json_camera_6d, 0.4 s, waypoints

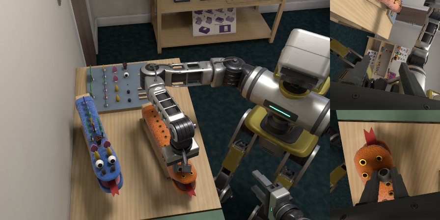R 48 195 1078, -1 66 75, -92 29 -26, 22. L 288 227 1001, -38 -46 80, -11 -84 -54, 56. Base. Camera 1107, 1 -65 -76
{"right": {"position": [0.048, 0.195, 1.078], "rotation": [0.394, 0.696, -0.601, -0.919, 0.293, -0.263], "gripper": 0.022}, "left": {"position": [0.288, 0.227, 1.001], "rotation": [-0.920, 0.289, -0.265, -0.108, -0.837, -0.536], "gripper": 0.056}, "base": [0.000, 0.000, 0.000]}

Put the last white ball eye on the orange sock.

{"right": {"position": [0.047, 0.193, 1.077], "rotation": [0.394, 0.693, -0.604, -0.919, 0.298, -0.257], "gripper": 0.034}, "left": {"position": [0.288, 0.227, 1.001], "rotation": [-0.920, 0.289, -0.265, -0.109, -0.837, -0.537], "gripper": 0.056}, "base": [0.000, 0.000, 0.000]}
